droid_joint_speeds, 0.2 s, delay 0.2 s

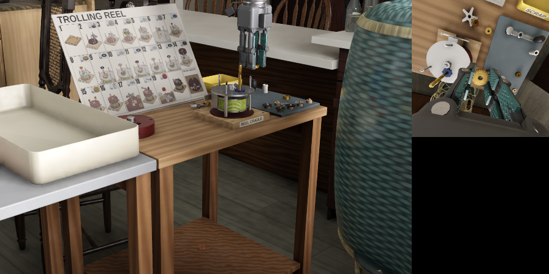R joints 151 38 39 122 -53 -67 59, 590 -182 145, 1 0 -100, -9 -100 0, 29. Torso joints 438. Camera -363 1101 473, 62 -71 -33, -75 -66 1

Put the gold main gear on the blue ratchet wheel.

[-0.02, -0.22, 0.16, 0.02, 0.13, 0.09, 0.18, 0.82, 0.004]
